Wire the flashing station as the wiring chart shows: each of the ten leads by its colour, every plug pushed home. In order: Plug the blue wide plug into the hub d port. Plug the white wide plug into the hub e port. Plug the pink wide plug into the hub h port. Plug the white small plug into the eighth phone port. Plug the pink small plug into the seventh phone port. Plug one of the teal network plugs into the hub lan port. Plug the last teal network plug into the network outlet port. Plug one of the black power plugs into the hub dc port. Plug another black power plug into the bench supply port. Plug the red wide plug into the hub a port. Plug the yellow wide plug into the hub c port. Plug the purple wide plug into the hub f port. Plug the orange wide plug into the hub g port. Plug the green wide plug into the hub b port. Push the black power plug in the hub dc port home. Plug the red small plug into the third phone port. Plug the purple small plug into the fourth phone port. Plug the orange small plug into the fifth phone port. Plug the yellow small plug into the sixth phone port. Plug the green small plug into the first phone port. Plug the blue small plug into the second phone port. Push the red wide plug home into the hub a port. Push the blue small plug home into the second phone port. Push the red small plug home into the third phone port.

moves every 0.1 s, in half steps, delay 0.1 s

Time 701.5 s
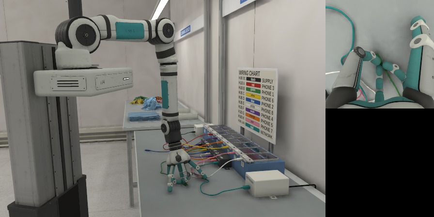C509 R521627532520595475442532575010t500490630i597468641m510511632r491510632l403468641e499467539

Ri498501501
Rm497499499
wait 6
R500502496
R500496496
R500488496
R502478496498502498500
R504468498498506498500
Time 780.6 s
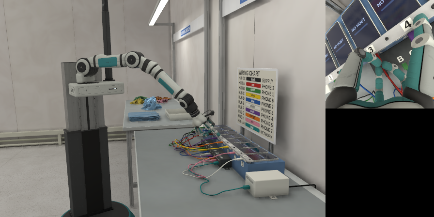C509 R567606657554584507417555489006t500492628i601467638m508509631r491509631l401468640e456492679

Ri493502504
Rt500499501i493502504m496497498r505497498l503501502
R498498502i497501502l501501500
R496498500t500500501
Rm495497497r505496497
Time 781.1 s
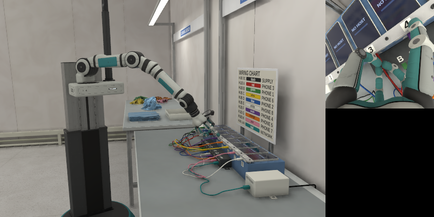C509 R567606657554584507417555489005t500493628i595468642m508508632r491509632l403468642e456491679

R496498500i497502502l504502502
R494498501i496502502l506502503
Rr505497497l506502503
Rt500500501i496502502m496498498l505502503
Rt500499501r504498498
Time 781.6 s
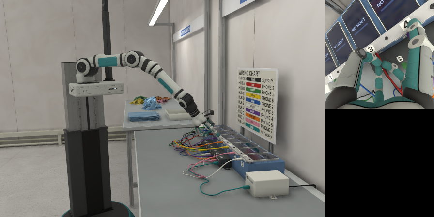C509 R567606656554584507417555488005t500493629i593469643m508508632r491508632l406469642e456491679

Ri499501501m497499498r504499498l501501501
Rt500498502i502500499m497499499r504499499l499500499
Rt500498502i505499497m497500499r503500499l495499497
R494500501i508499496l493499496
Ri509498495l491498495
R492496501t500499502i508498495m498500499r503500499l492498495
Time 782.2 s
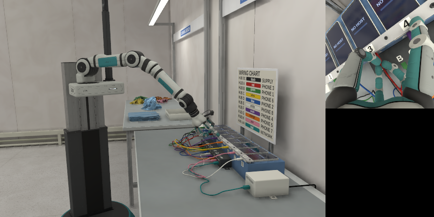C509 R566606656554584507417555489007t500491630i599468640m509508633r491509633l402468640e456491679

Ri506498495l493498495
Rt500499501i505498496l495498496
Ri504499496l496499497
Ri504499497l497499497
Rl497499498
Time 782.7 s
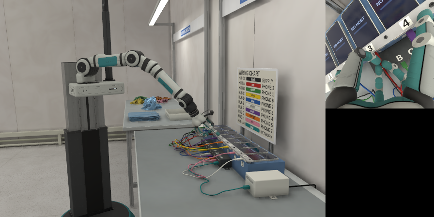C509 R566606656554584507417555489007t500490632i607465634m509508633r491509633l393465634e456490679

hold
Rt500499500i501500499m498501499r502501499l498499498
Rt500497501i502499498m499502500r502502500l498499498
Rt500496501i503499497m500503500r501503500l497499497
Ri503499497m500503500l496499496
Rm499503499r501503499
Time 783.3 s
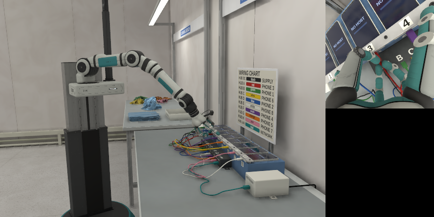C509 R566606656554584507417555489010t500487633i611464631m509509633r491510633l391464632e456490679

Rm499503499l496499497
R500498502l498499498
R502498504m499502500l497499497
R504496504
R506494503
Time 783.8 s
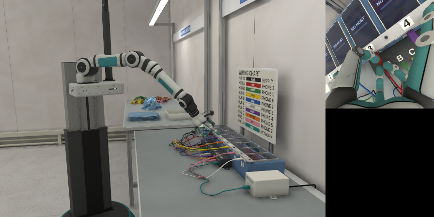C509 R566606657554584508417555489014t500486633i613463629m509513632r491513633l388464630e456491679

R508494503m499499500
R508492503r501498500
R508492503r502498499
R510490503m498497499
R512490503r502495498
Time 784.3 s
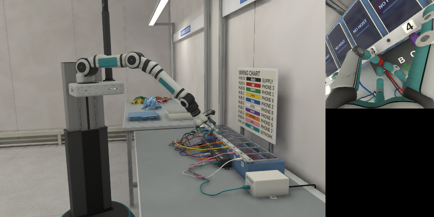C509 R568606657554584508417554489018t500486633i613463629m510515634r490515634l387463629e456492680

R514492503m497494497r503494497
R514494503m496492496r503492496
R514496503m496491495r503491495
Rm496490495r504490495
Rm496489494r504489494
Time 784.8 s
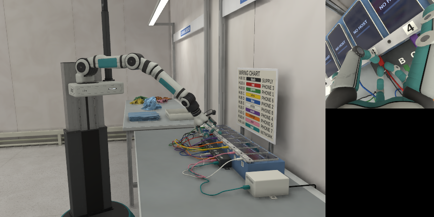C509 R569606657553584508416554489020t500486633i613463629m510517635r490517635l387463629e457494680

Rm495488494r504488494
Rm495487494r505487494
Rm495486493r505487493
R515488505m494486493r505486493
R517486504m494486492r506486492
R517484504m494486492
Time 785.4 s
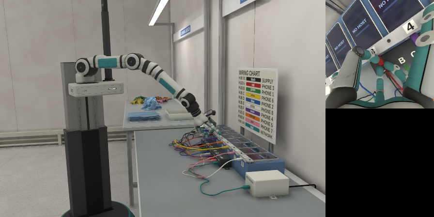C509 R568606657553585508416553489018t500486633i613463629m510515635r490515634l387463629e457494680

Rm493485491r506486491
Rm493485490r506486491
Rm492485490r506485491
R518488504m492485489r506485490
Rm491485489
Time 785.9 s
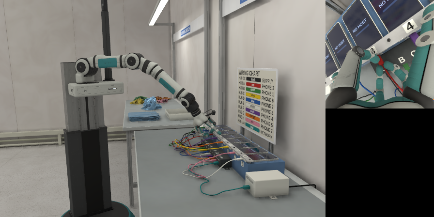C509 R568606657553585508416553489016t500486633i613463629m511514634r490513634l387463629e457494680

Rm491485489r507486490
hold
R518488504t500498500m491487490r507489491
R506492501t500495500m493491490r505492491
R496496498t500491500m496495491r502496492
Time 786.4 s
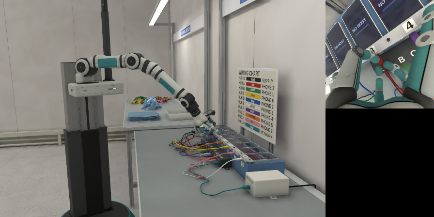C509 R568606657553584508416554489015t500485633i613463629m511511633r489511633l387463629e457494680

R498494500t500491500m498499493r501501494
R502488502m499503496r499504497
R502484504m500504498r498506499
R500484502m501504500r498507501
R498478502m501504501r497507504
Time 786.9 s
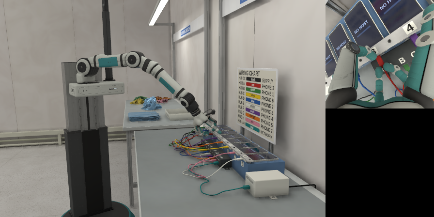C509 R569605657554584508417555488023t500475633i613463629m510513626r489513626l387463629e456491680

R494472501m504506505r497506506
R484468498m504505505
R474470497
R470470497m502502502
R468472497
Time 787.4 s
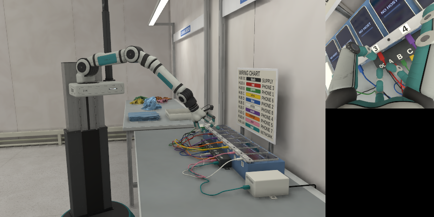C509 R565598657554584507417555489033t500475633i613463629m514519631r486520632l387463629e455483679

R478482498m500501501
hold
hold
hold
R483484496t500499500m501501500r499502500
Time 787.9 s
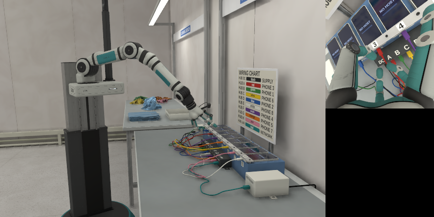C509 R562595656554584507417555489034t500475633i613463629m515520633r486520632l387463629e453478679

R468472485500500498500t500495500m503504500r497505500
R458472466t500492501m505506501r495507501
R455480450500498500500t500494501
R458486440500496502500
R460492436500496504500r499501501
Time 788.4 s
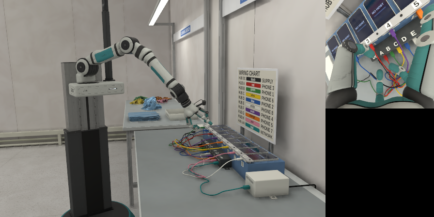C509 R553590647555583508418555488048t500468634i613463629m519526633r481526633l387463629e449470675

R466494443
R476494458500498502500
R486494479
hold
hold
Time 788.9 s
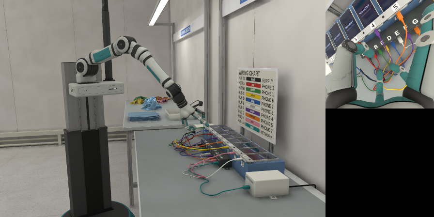C509 R547589636553584509417554486049t500467634i613463629m519526633r481527634l387463629e446470668

hold
hold
B505498500
B513494500
B523490500
R497500494500500500500 B531487500
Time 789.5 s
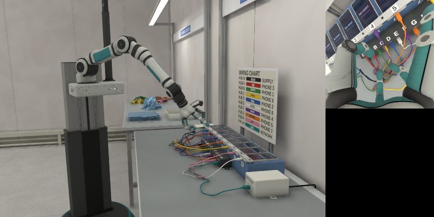C509 R547589634553585509417553486049t500467634i613463629m519526633r481527634l387463629e446470665

R498500496 B537485500
B540483500
B542483501
B542483501
B540483500
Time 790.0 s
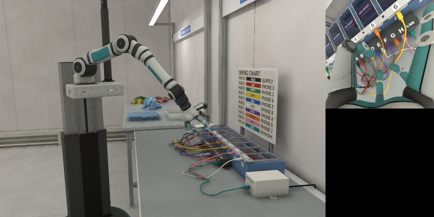C509 R550589611553585509417553486049t500467634i613463629m519526633r481527634l387463629e449470644

B535485500
B528488500
B520492500
B511496500
hold
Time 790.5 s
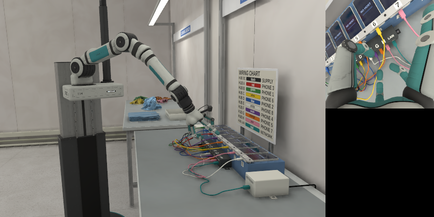C509 R553589592553585509417553486049t500467634i613463629m519526633r481527634l387463629e452469624

hold
hold
hold
hold
hold
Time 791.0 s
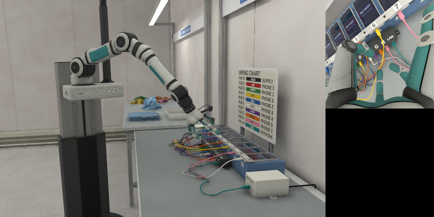C509 R553589592553585509417553486049t500467634i613463629m519526633r481527634l387463629e452470624

hold
hold
R490476501t500497503m502503503r498502503
R482452498t500493508m504506508r496505508
R476434496t500491510m505508511r495507510
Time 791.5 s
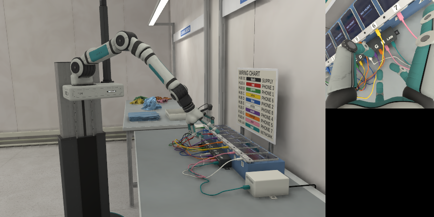C509 R553586592553585509417553486052t500466635i613463629m520528635r480528635l387463629e451468624

R468428497t500490509m504506509r494509510
R451428495t500491505m506508506r494508506
R435436492
R421446490
R412454488t500498500
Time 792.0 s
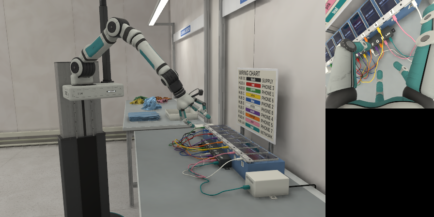C509 R540568590553584509417554486079t500453646i613463629m528539646r472539647l387463629e441451626

R410456489
R414460488
R429468491
R447476495
R470488497
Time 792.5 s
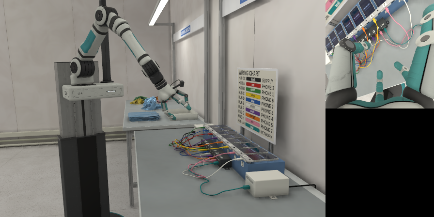C509 R518557587553584509417554486081t500451646i613463629m529540647r471539647l387463629e427436628

hold
R498498500
hold
hold
hold
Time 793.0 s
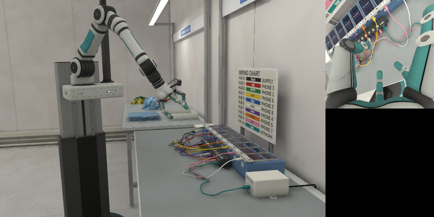C509 R516557587553585509417553486081t500451646i613463629m529540647r471539647l387463629e425434628

hold
hold
hold
hold
hold
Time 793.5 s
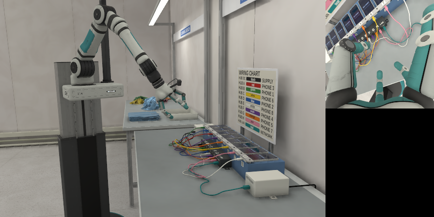C509 R516557587553585509417553486081t500451646i613463629m529540647r471539647l387463629e425434628

hold
hold
hold
hold
hold
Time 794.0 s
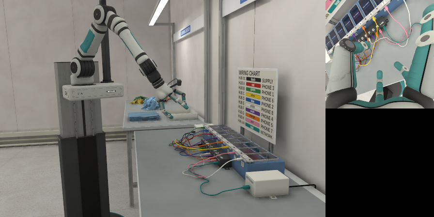C509 R516557587553585509417553486081t500451646i613463629m529540647r471539647l387463629e425434628

done
